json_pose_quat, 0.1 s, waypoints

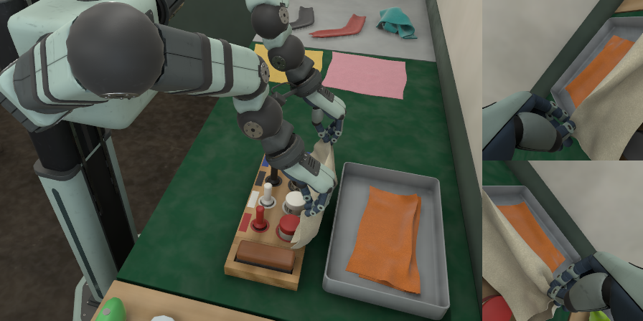R 502 -131 143, -1 -1 -100, 100 1 -1, 0, tips 16 38 104, 18 49 106, 4 35 102, -11 38 102. L 499 63 145, 0 0 -100, -100 -2 0, 0, tips 19 -44 100, 18 -53 106, 4 -33 102, -11 -38 102. Base. Camera 529 -642 681, -22 72 -66, 96 29 -1
{"right": {"position": [0.502, -0.131, 0.143], "rotation": [0.001, -0.702, -0.712, 0.005], "gripper": 0.000, "thumb": [0.016, 0.038, 0.104], "index": [0.018, 0.049, 0.106], "middle": [0.004, 0.035, 0.102], "ring": [-0.011, 0.038, 0.102]}, "left": {"position": [0.499, 0.063, 0.145], "rotation": [0.000, -0.716, 0.699, -0.001], "gripper": 0.000, "thumb": [0.019, -0.044, 0.100], "index": [0.018, -0.053, 0.106], "middle": [0.004, -0.033, 0.102], "ring": [-0.011, -0.038, 0.102]}, "base": [0.000, 0.000, 0.000]}

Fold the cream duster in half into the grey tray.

{"right": {"position": [0.519, -0.131, 0.129], "rotation": [0.000, -0.702, -0.712, 0.003], "thumb": [0.015, 0.053, 0.097], "index": [0.017, 0.034, 0.101], "middle": [0.004, 0.036, 0.103], "ring": [-0.011, 0.039, 0.102]}, "left": {"position": [0.516, 0.063, 0.129], "rotation": [0.002, -0.716, 0.699, 0.001], "thumb": [0.014, -0.048, 0.098], "index": [0.018, -0.041, 0.102], "ring": [-0.011, -0.039, 0.102]}, "base": [0.000, -0.001, 0.000]}
